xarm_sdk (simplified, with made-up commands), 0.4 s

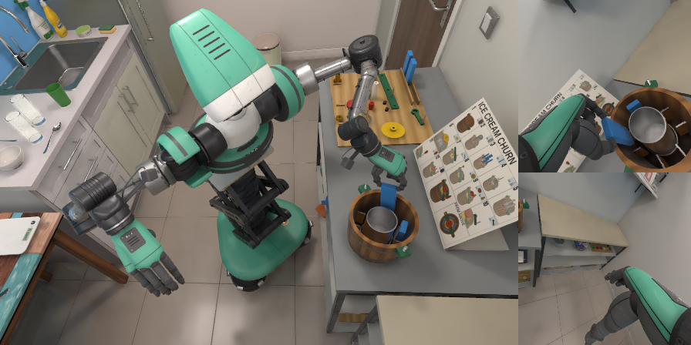R 348 -414 369, 0 0 -100, 100 -1 0, 96, tips 15 -12 123, 21 106 124, 4 106 125, -13 107 122, -28 104 102. L 533 195 220, 16 6 -99, -93 -34 -17, 24, tips 15 -20 124, 15 -73 125, 7 -45 63, -10 -42 56, -22 -42 51. Base. Camera 725 -352 1004, -52 31 -80, 65 75 -13
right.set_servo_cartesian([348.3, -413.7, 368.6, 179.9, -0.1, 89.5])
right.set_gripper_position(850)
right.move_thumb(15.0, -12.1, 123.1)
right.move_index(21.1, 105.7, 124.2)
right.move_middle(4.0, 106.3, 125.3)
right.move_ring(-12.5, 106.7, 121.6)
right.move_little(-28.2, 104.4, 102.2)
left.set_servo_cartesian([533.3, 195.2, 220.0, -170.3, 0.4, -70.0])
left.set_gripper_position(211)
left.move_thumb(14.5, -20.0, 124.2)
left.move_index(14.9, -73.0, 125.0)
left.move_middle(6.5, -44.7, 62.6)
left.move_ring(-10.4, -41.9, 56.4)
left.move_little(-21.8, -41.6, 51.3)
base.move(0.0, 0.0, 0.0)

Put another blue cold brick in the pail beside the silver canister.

right.set_servo_cartesian([348.2, -413.6, 368.8, 179.9, -0.1, 89.5])
left.set_servo_cartesian([533.2, 194.8, 215.3, -170.3, 0.4, -70.0])
left.set_gripper_position(76)
left.move_thumb(16.0, -32.4, 121.5)
left.move_index(16.4, -60.5, 122.4)
left.move_middle(6.6, -44.8, 62.5)
left.move_ring(-10.1, -41.8, 56.5)
left.move_little(-21.3, -41.1, 51.6)
base.move(0.0, 0.1, 0.0)
